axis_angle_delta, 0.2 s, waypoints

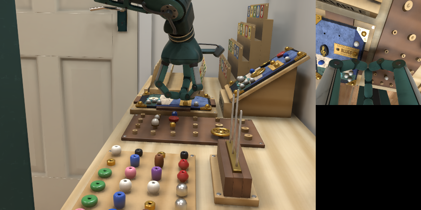R 291 -83 36, 0 0 -100, -73 -68 0, 5, tips 0 -12 135, 9 5 134, -9 5 134. Base. Camera -110 -777 248, 42 86 -27, 90 -44 2

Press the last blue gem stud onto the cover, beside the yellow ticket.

position: -2.3 -2.0 -0.3; rotation: -0.52 0.85 0.14 0.3; gripper: 2.0; thumb: 0.0 -0.6 0.2; index: 0.7 0.4 0.2; middle: -0.7 0.4 0.2
base: 0.0 0.0 0.0
